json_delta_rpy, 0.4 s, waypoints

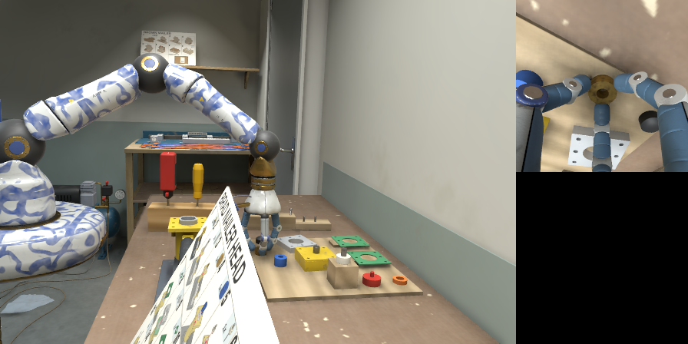R 610 4 28, 0 0 -100, -1 100 0, 28, tips 0 -21 147, 19 11 147, -19 11 147. Base. Camera 455 -981 400, 14 97 -18, 99 -14 3

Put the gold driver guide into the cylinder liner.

{"arm": {"position": {"x": -1.1, "y": -0.2, "z": 11.3}, "grip": 0.07, "thumb": {"thumb_x": 0.0, "thumb_y": 7.7, "thumb_z": -2.6}, "index": {"index_x": -8.8, "index_y": -4.9, "index_z": -3.3}, "middle": {"middle_x": 8.6, "middle_y": -4.8, "middle_z": -3.2}}, "base": {"forward": 0.1, "left": 0.0, "turn_left": 0.0}}
